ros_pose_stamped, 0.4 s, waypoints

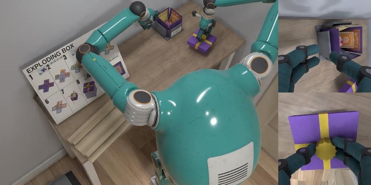R 460 -249 875, 0 -1 -100, 52 -85 1, 23, tips 0 -20 145, 12 20 146, -12 21 147. L 610 -33 919, 36 -46 -81, 12 -84 53, 15, tips 0 17 145, 12 -16 147, -12 -16 147. Base. Camera -392 416 2021, 49 -18 -85, -36 -93 0
right_pose: {position: {x: 0.4598, y: -0.2495, z: 0.8746}, orientation: {x: 0.963, y: 0.271, z: -0.003, w: 0.004}}
right_gripper: {position: 0.0234}
right_thumb: {thumb_x: 0.0000, thumb_y: -0.0204, thumb_z: 0.1453}
right_index: {index_x: 0.0115, index_y: 0.0195, index_z: 0.1463}
right_middle: {middle_x: -0.0115, middle_y: 0.0206, middle_z: 0.1468}
left_pose: {position: {x: 0.6101, y: -0.0335, z: 0.9192}, orientation: {x: 0.944, y: 0.108, z: 0.163, w: 0.264}}
left_gripper: {position: 0.0155}
left_thumb: {thumb_x: 0.0000, thumb_y: 0.0166, thumb_z: 0.1450}
left_index: {index_x: 0.0115, index_y: -0.0161, index_z: 0.1467}
left_middle: {middle_x: -0.0115, middle_y: -0.0158, middle_z: 0.1470}
base: {forward: 0.0000, left: 0.0000, turn_left: 0.000}

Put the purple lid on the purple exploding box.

right_pose: {position: {x: 0.5133, y: -0.2207, z: 0.9293}, orientation: {x: 0.972, y: 0.234, z: -0.006, w: 0.007}}
right_gripper: {position: 0.0089}
right_thumb: {thumb_x: 0.0000, thumb_y: -0.0076, thumb_z: 0.1410}
right_index: {index_x: 0.0115, index_y: 0.0106, index_z: 0.1434}
right_middle: {middle_x: -0.0115, middle_y: 0.0095, middle_z: 0.1436}
left_pose: {position: {x: 0.6100, y: -0.0331, z: 0.9192}, orientation: {x: 0.945, y: 0.108, z: 0.163, w: 0.264}}
left_gripper: {position: 0.0160}
left_thumb: {thumb_x: 0.0000, thumb_y: 0.0167, thumb_z: 0.1450}
left_middle: {middle_x: -0.0115, middle_y: -0.0157, middle_z: 0.1470}
